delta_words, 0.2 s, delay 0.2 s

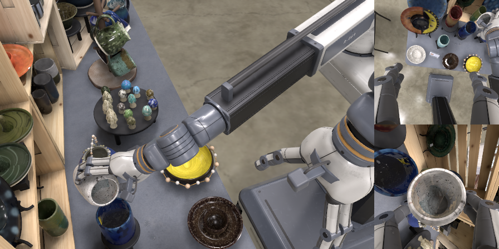R -203 675 383, -77 64 2, -64 -77 -3, 70, tips 0 -44 145, 12 43 146, -12 44 146. L 153 442 215, -25 97 -1, -43 -10 90, 126, tips 0 75 145, 12 -74 147, -12 -74 147. Camera 904, 0 77 64, 100 -1 0

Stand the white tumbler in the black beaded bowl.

R left 1 down 2 away 1 tipnear 13 tipright 11 close 15t500537490i500469494m500469494 L right 0 tipaway 0
